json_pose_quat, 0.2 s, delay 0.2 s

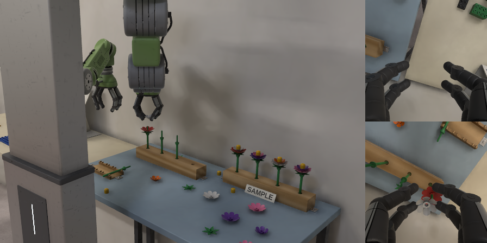R 467 160 975, 0 -1 -100, -43 90 -1, 21, tips 18 -19 146, 18 18 145, -18 24 146, -18 -23 146. L 462 399 974, 0 0 -100, -24 97 0, 57, tips 18 36 146, 18 -36 147, -18 -36 146, -18 36 146. Base. Camera -741 -971 1453, 75 59 -29, 62 -78 1
{"right": {"position": [0.467, 0.160, 0.975], "rotation": [0.003, 0.219, -0.976, 0.005], "gripper": 0.021, "thumb": [0.018, -0.019, 0.146], "index": [0.018, 0.018, 0.145], "middle": [-0.018, 0.024, 0.146], "ring": [-0.018, -0.023, 0.146]}, "left": {"position": [0.462, 0.399, 0.974], "rotation": [0.000, 0.123, -0.992, 0.001], "gripper": 0.057, "thumb": [0.018, 0.036, 0.146], "index": [0.018, -0.036, 0.147], "middle": [-0.018, -0.036, 0.146], "ring": [-0.018, 0.036, 0.146]}, "base": [0.000, 0.000, 0.000]}

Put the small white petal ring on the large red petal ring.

{"right": {"position": [0.472, 0.180, 0.960], "rotation": [-0.002, 0.225, -0.974, -0.001], "middle": [-0.018, 0.018, 0.145], "ring": [-0.018, -0.017, 0.145]}, "left": {"index": [0.018, -0.037, 0.147]}}
